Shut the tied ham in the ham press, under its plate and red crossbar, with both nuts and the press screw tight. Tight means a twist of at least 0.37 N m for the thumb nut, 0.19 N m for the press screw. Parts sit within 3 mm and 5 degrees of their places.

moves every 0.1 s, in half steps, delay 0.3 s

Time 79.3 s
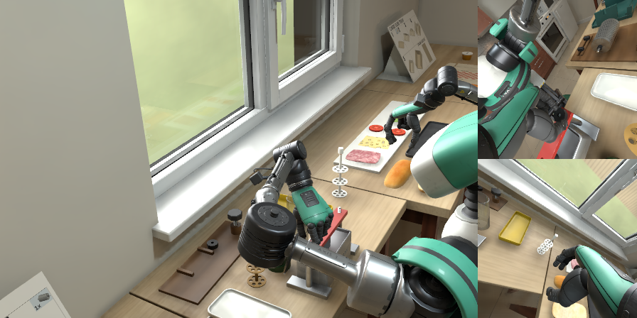C527 R608661591501600500431501572044t515518624i523576625m506577625r490540566l478539560e700653562 L533687509502600502459499591009t521467623i514430625m507455563r490457556l478458551e508639453

hold
hold
Lt494459476
hold
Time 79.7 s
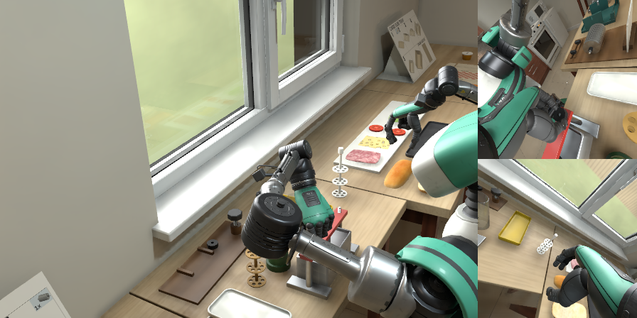C527 R609661591500600500431501572044t515518624i523576625m506577625r490540566l478539560e700653562 L533687509502600502464499593009t520466622i514430625m507455563r490457556l478458551e510635454

R502498499 L502498499500500500500
hold
hold
hold
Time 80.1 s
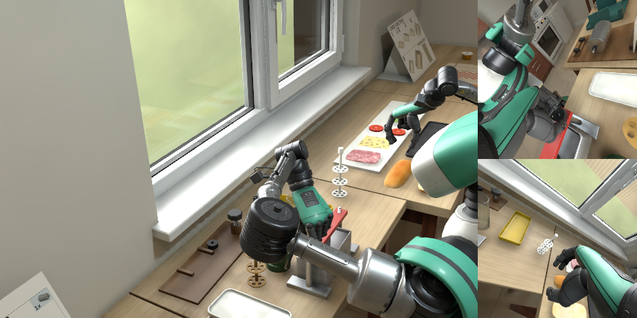C527 R609661591501600500431501572044t515518624i523576625m506577625r490540566l478539560e700653562 L533687509502600502463499593009t519466622i514429624m507455563r490457556l478458551e509636453

L502498499500500500500
hold
hold
hold
L505498496500504503500t494466482i510556468
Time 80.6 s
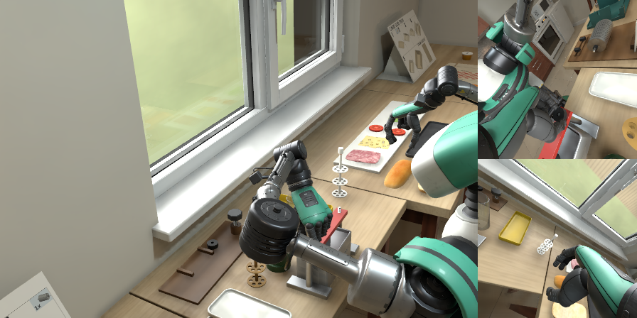C527 R609661590501600500431501572044t515518624i523576625m506577625r490540566l478539560e700653562 L532687510503600502461499592009t519465622i514428624m507455563r490457556l478458551e509637453

L505492496498506504500t496485494i504527493
L503464498500502503500t500500499i500499500e511472502
L498434501500492503500t500500499e522444496
L485418511501466502500t500499499i500496499e521444492
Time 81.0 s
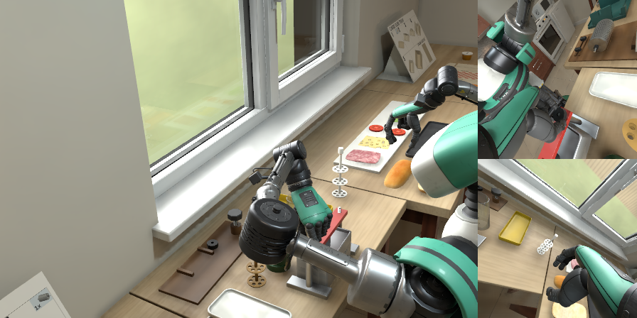C527 R609661591501600500431501572044t515518624i523576625m506577625r490540566l478539560e700653562 L532687509503600502461499592009t519466623i514429624m507455563r490457556l478458551e509637453

L475436520498440501500t499513502i500490501m500501504r500501504l500501502e512470489
L467456526500424500500t497520502i500486501m500502507l501502505e502486486
L464470526500420500500t497523502i500483501m500502508r500502507l500501504e496494481
L464480526500420500500i501489500m500500506e492500476
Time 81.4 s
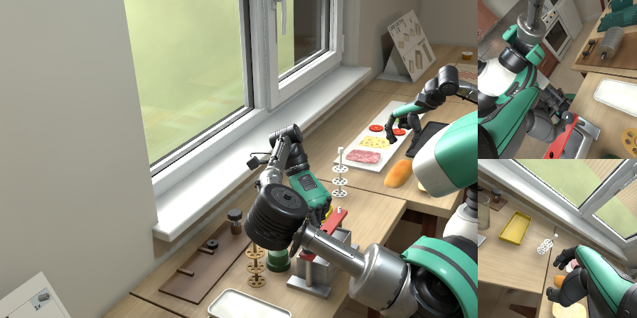C527 R609661590500600500431500572044t515518624i523576625m506577625r490540566l478539560e700652562 L531675511501600502447499585011t519467622i514427624m507455563r490457556l478458551e512629452

L466484525500420500500t499509501i501496500m500499505r500499503l500500502e493498473
L467488526501418502500i501502500r500500502e485510469
L467490526501418502500i500504500r500500502e479522464
L466496525501420502500r500501503l500500502e475534462
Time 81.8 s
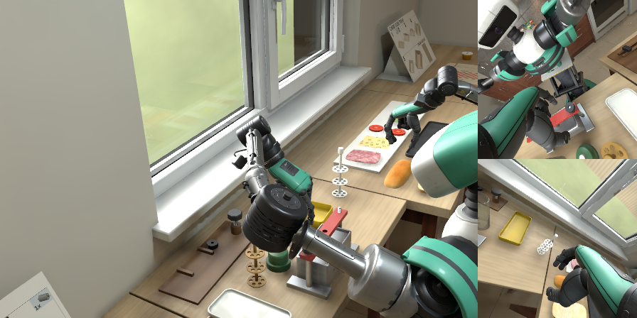C527 R609661590501600500431501572044t515518624i523576625m506577625r490540566l478539560e700653562 L523669516501600502410500543041t515490624i515410626m507457571r490459563l478460556e512627449

L466498525501420502500r500500502e478530459
L466500525501418502500r500501501e485516456
L467498526501418502500e493502456
L467502526501420502500e498494457
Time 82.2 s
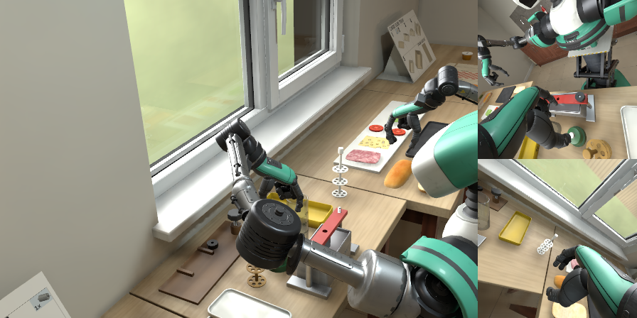C527 R609661590501600500431501572044t515518624i523576625m506577625r490540566l478539560e700653562 L516668521499600502401499487042t515492625i515414625m507456574r490459566l478460558e508631443

L467502526501420502500l501501501e502486459
L466506525501420502500e505484462
L467506526501418502500e508480467
L467510526501418502500e512474476
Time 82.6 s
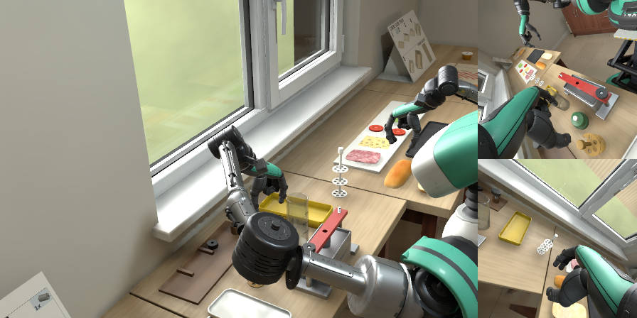C527 R609661590500600500431501572044t515518624i523576625m506577625r490540566l478539560e700653562 L509668527498600500424499435042t515492625i515414625m507456574r490460566l478460559e506632434

L467510526500418503500e514474485
L467510526501420504500e512478496
L467512526501420504500e507486507
L467514526500420503500e506490518
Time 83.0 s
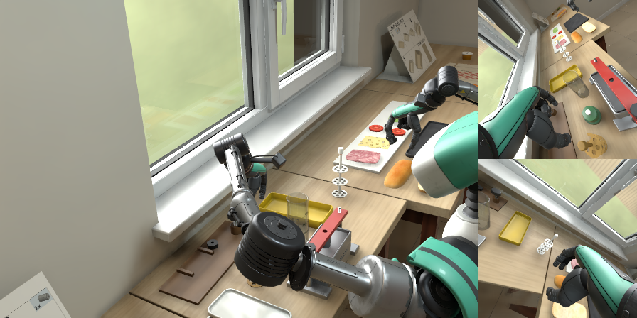C527 R609661590501600500431501572044t515518624i523576625m506577625r490540566l478539560e700653562 L502669532499600499473499404042t515492625i515414625m507456574r490460566l479461559e508628428

L466516527500418503500e509484533
L466518527500418503500e512484543
L466518527501418504500e518480556
L466522527498418504500e517492567
